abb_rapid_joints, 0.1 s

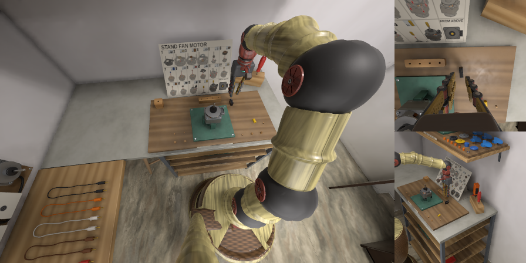R joints 0 9 19 86 0 66 -11, 603 1 124, -1 1 -100, 18 -98 -1, 26. Torso joints 24. Camera 42 193 677, 47 2 -88, 3 -100 0
MoveAbsJ [0.1,9.2,18.7,86.1,0.4,66.4,-10.6], vmax, fine, tool0;
g_MoveTo 26.5;
Set_torso [24.3];

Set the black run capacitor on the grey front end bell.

MoveAbsJ [0.2,9.5,20.5,87.7,0.0,62.2,-11.8], vmax, fine, tool0;
